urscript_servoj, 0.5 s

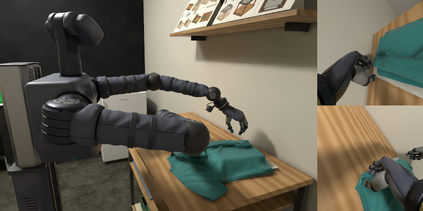R joints 82 13 -99 107 44 -64 66, 459 104 838, 2 0 -100, 78 63 2, 26, tips 15 26 124, 21 68 126, 4 67 125, -13 68 122, -28 70 109. L joints 94 15 -109 48 104 -36 -22, 775 98 908, 25 15 -96, -66 74 -6, 24, tips 15 -28 124, 21 -67 125, 4 -66 125, -13 -67 122, -28 -68 109. Torso joints 627. Base. Camera 204 -758 1300, 19 95 -26, 98 -20 -1
servoj([1.4225, 0.2334, -1.7227, 1.8686, 0.7682, -1.1142, 1.1596]) # right
rq_move(185) # right
set_thumb([0.015, 0.026, 0.124]) # right
set_index([0.021, 0.068, 0.126]) # right
set_middle([0.004, 0.067, 0.125]) # right
set_ring([-0.013, 0.068, 0.122]) # right
set_little([-0.028, 0.070, 0.109]) # right
servoj([1.6406, 0.2692, -1.9018, 0.8322, 1.8071, -0.6320, -0.3888]) # left
rq_move(192) # left
set_thumb([0.015, -0.028, 0.124]) # left
set_index([0.021, -0.067, 0.125]) # left
set_middle([0.004, -0.066, 0.125]) # left
set_ring([-0.013, -0.067, 0.122]) # left
set_little([-0.028, -0.068, 0.109]) # left
set_torso([0.627])
set_base([0.000, 0.000, 0.0000])

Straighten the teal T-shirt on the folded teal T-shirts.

servoj([1.3829, 0.2310, -1.7431, 1.8453, 0.7241, -1.0883, 1.1579]) # right
set_little([-0.027, 0.070, 0.109]) # right
set_base([0.000, 0.000, 0.0005])
